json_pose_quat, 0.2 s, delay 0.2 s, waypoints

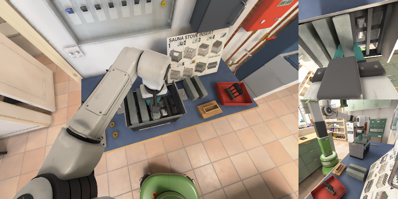R 692 186 214, 0 0 -100, 25 -97 0, 34. Camera 502 197 651, 41 1 -91, 3 -100 0
{"arm": {"position": [0.692, 0.186, 0.214], "rotation": [0.002, -0.992, -0.128, 0.001], "gripper": 0.034}}

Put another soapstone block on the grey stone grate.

{"arm": {"position": [0.692, 0.186, 0.206], "rotation": [0.003, -0.992, -0.128, 0.000], "gripper": 0.022}}
